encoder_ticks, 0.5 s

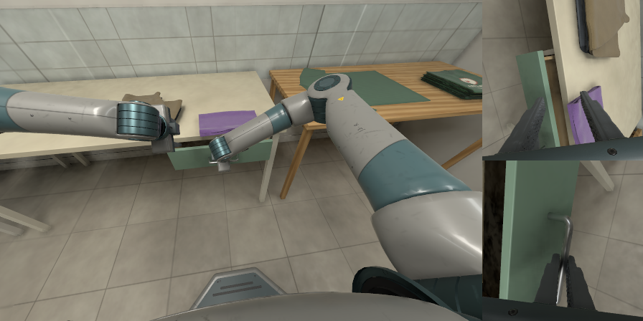R joints 92 12 -119 103 50 -67 17, 659 0 715, 53 0 -85, -85 -1 -53, 12. L joints 105 40 -106 132 49 -82 9, 628 161 923, 70 0 -71, 71 0 70, 60. Torso joints 582. Base. Head -8 48. Camera 134 -10 1305, 66 -9 -75, -14 -99 0
3097,2180,695,3222,2613,1281,2243,12,3240,2501,845,3552,2602,1116,2149,60,582,0,0,2048,1957,2594

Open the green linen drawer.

3095,2181,697,3252,2607,1261,2268,0,3240,2501,845,3553,2602,1115,2149,60,582,0,0,2048,1957,2594
